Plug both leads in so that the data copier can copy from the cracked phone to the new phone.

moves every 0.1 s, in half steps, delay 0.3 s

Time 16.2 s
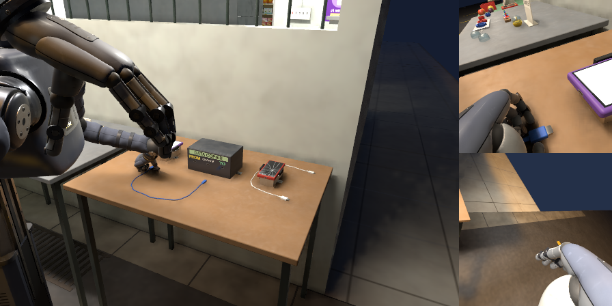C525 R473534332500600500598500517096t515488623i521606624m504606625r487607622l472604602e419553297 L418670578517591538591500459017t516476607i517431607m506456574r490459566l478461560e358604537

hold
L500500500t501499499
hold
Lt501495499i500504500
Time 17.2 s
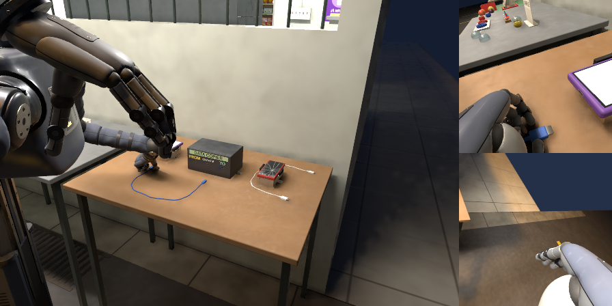C525 R473534332500600500598500517096t515488623i521606624m504606625r487607622l472604602e419553297 L418670578517591538591500459011t517471606i517434608m506456574r490459566l478461560e358605536

Lt500497500i500505500
Li499500500
Lt501494496i501507496m500500499r500500499l501500498
Lt502486492i503513491m500500497r500500497l501500497
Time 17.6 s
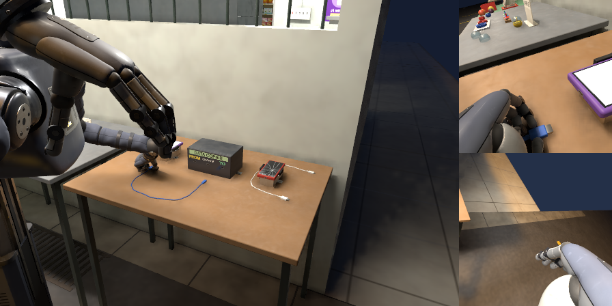C525 R473534332500600500598500517096t515488623i521606624m504606625r487607622l472604602e419553297 L418670578517591538591500459006t518469607i519440608m506456574r490459566l478461560e358605536

Lt502481489i504519487
Lm500500497r500500497l501500497
Lt502480489i503520487m500500497r500500497
Lt502480488m500500497l501500498
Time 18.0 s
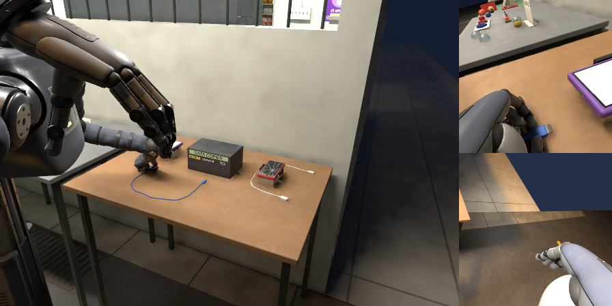C525 R473534332500600500598500517096t515488623i521606624m504606625r487607622l472604602e419553297 L418670578517591538591500459004t518468606i519441608m506456573r490459565l479461558e358605536

Lm500500497r500500497l500500498
Lm500500497l500500498
L502496500
L514474494m500500497r500499497l500499498e504512486
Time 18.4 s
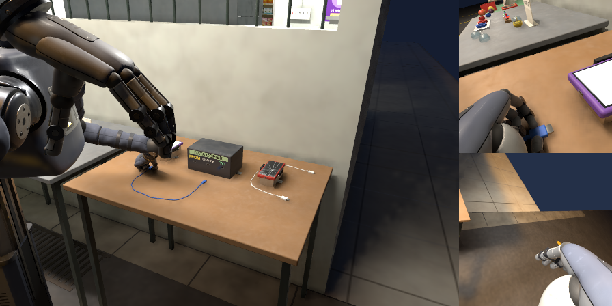C525 R473534332500600500598500517096t515488623i521606624m504606625r487607622l472604602e419553297 L418669578517591539591500459004t518467607i519441608m506456569r490460561l479461556e358605536

L528450488e512526472
L546444480i504520486m500500497e532540460
L564450474500500500500e556550450
L576468470m500499498r499499499l500499499e576552442
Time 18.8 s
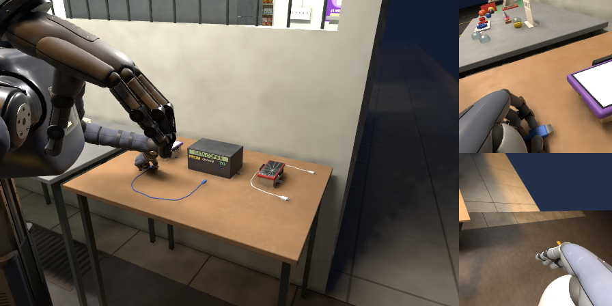C525 R473534332500600500598500517096t515488623i521606624m504606625r487607622l472604602e419553297 L419667578517591538591500458004t518467607i519441608m506456566r491460559l479461553e359606535

L584488468e590548436
L586498466e596542432
L586500464r500499499l500499499e596532430
L584500464e592518442
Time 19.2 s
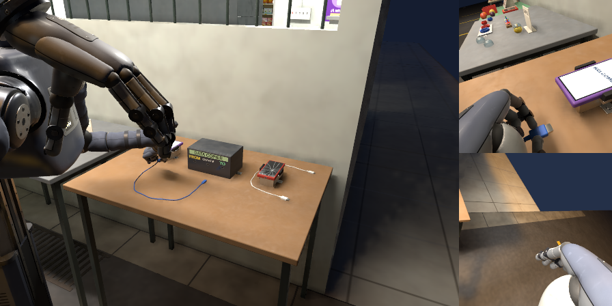C525 R473534332500600500598500517096t515488623i521606624m504606625r487607622l472604602e419553297 L432657572517591538591500459004t518467607i518441608m506456563r490459557l479460552e370616524

L584500464
L584500464
L584500466500500498500
L584500466
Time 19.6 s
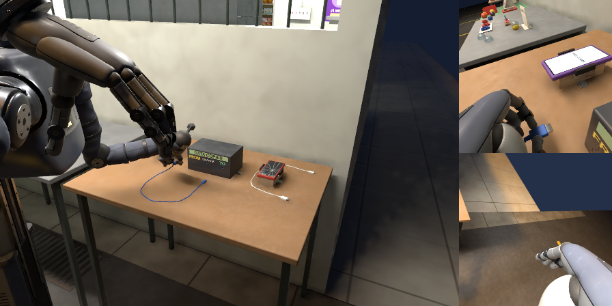C525 R473534332500600500598500517096t515488623i521606624m504606625r487607622l472604602e419553297 L451657565517591538591500459004t519467607i518441608m506455562r490458556l478458551e391623510

L584500464
L584500464
L584500466
L580500470
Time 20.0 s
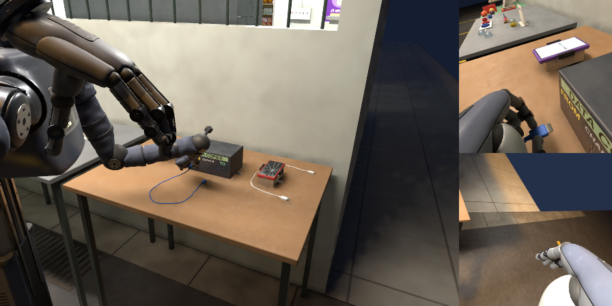C525 R473534332500600500598500517096t515488623i521606624m504606625r487607622l472604602e419553297 L469657557517591538591500459004t519467607i518441608m506455562r490457556l478458551e408621506

L574502476
L558504498
L538506516
L516506518
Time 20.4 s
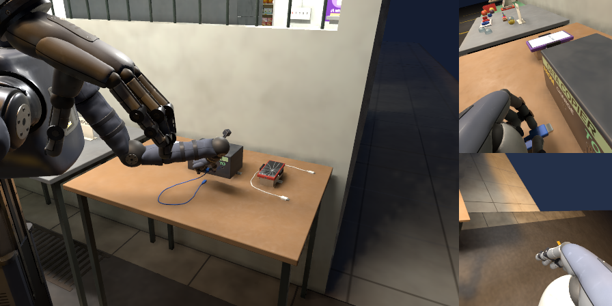C525 R473534332500600500598500517096t515488623i521606624m504606625r487607622l472604602e419553297 L488657550517591538591500459004t519467607i518441608m506455562r490457556l478458551e425614502

hold
hold
hold
L504498502500496500500
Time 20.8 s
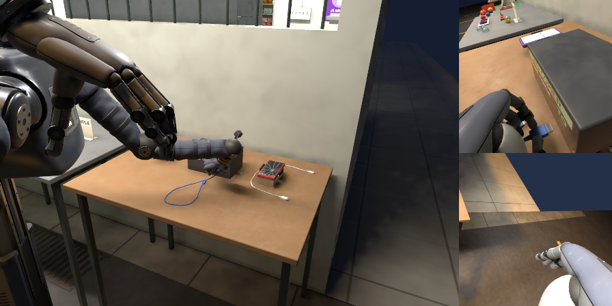C525 R473534332500600500598500517096t515488623i521606624m504606625r487607622l472604602e419553297 L497658551517591538591500459004t519467607i518441608m506455562r490457556l478458551e435608502

L508498506500492500500
L510498510500494500500
L508500512500496500500
L504500510t500480488
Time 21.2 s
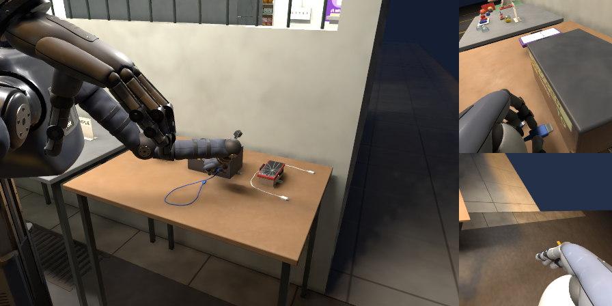C525 R473534332500600500598500517096t515488623i521606624m504606625r487607622l472604602e419553297 L497658551517591538592500460004t519467607i518441608m506455562r490457556l478458551e436608502

L504500508
L502500506
L502498504
L502500504
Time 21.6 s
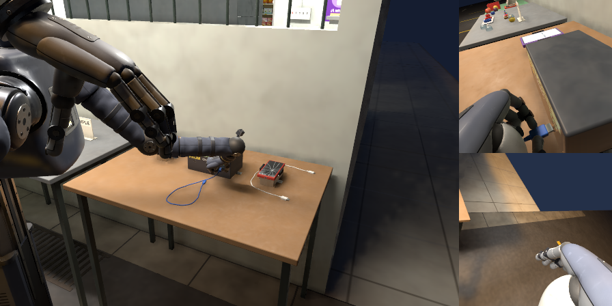C525 R473534332500600500598500517096t515488623i521606624m504606625r487607622l472604602e419553297 L499658553516591539593500463004t519467607i518441608m506455562r490457556l478458551e439604504

L502500504
hold
hold
hold
